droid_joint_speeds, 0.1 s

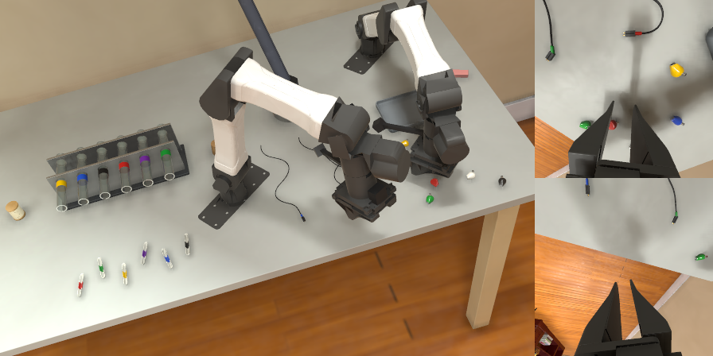R joints 9 11 93 67 95 17, 379 -250 114, 18 -6 -98, 15 99 -4, 20. L joints 40 56 45 80 91 43, 390 -17 24, 1 1 -100, -4 100 1, 31. Camera 829 -808 1126, -50 40 -77, 76 62 -17

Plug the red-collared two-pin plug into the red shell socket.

[1.06, -0.44, 0.64, -0.43, 0.71, 1.60, 0.73, -0.18, -0.19, 0.34, -0.24, -0.50, -0.24, 0.80]
